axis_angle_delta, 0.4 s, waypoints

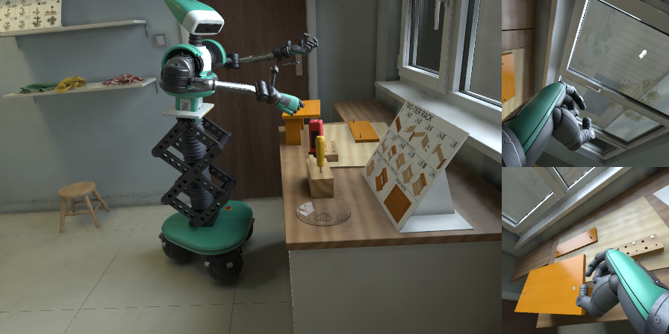R 519 -208 949, 3 92 -40, 94 -16 -29, 7, tips 17 31 106, 18 63 108, 7 43 74, -10 40 66, -21 39 59. L 609 286 1204, 51 -49 71, -83 -7 56, 7, tips 17 -31 106, 18 -63 108, 7 -43 74, -10 -40 66, -21 -39 59. Base. Camera 616 -1817 1291, -18 92 -36, 98 15 -9

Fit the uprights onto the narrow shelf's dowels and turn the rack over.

right position: -0.9 -0.1 -1.1; rotation: -0.62 -0.66 0.41 20.1; gripper: 0.8; index: 0.1 0.0 0.0; middle: 0.0 0.0 0.0; ring: 0.0 0.0 -0.1; little: -0.1 0.0 0.0
left position: -1.7 -4.4 -6.0; rotation: 0.96 -0.19 -0.21 29.1; gripper: 0.7; index: 0.0 0.0 0.0; middle: 0.0 0.0 0.0; ring: 0.0 0.0 0.0; little: 0.0 0.0 0.0
base: 0.0 0.0 -0.1
